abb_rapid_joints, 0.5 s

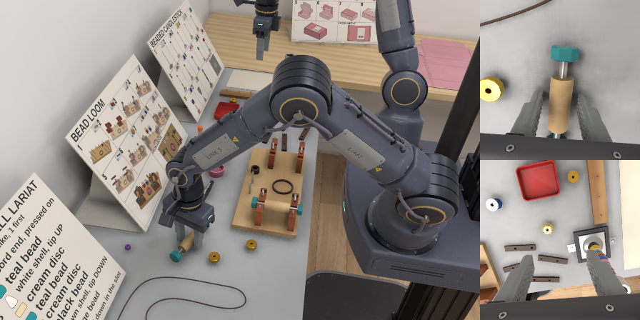R joints 6 20 -15 84 -15 70 -9, 462 -400 231, 1 0 -100, -11 -99 0, 60. L joints -4 51 -9 87 -19 43 83, 535 214 16, 0 0 -100, 94 -34 0, 39. Torso joints 512. Base. Camera 324 891 813, 11 -78 -62, -98 -18 4
T_ROB_R: MoveAbsJ [5.8,19.7,-14.7,83.8,-14.9,70.4,-8.8], vmax, fine, tool0;
T_ROB_R: g_MoveTo 60.3;
T_ROB_L: MoveAbsJ [-3.6,51.2,-9.0,86.8,-19.5,43.1,82.7], vmax, fine, tool0;
T_ROB_L: g_MoveTo 38.9;
Set_torso [511.6];
Set_base [0.0,0.0,0.0];

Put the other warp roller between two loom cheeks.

T_ROB_R: MoveAbsJ [5.8,19.7,-14.7,83.7,-14.9,70.5,-8.8], vmax, fine, tool0;
T_ROB_L: MoveAbsJ [-3.8,51.2,-9.1,86.8,-19.3,43.2,82.6], vmax, fine, tool0;
T_ROB_L: g_MoveTo 0.0;
Set_base [0.1,0.1,0.0];
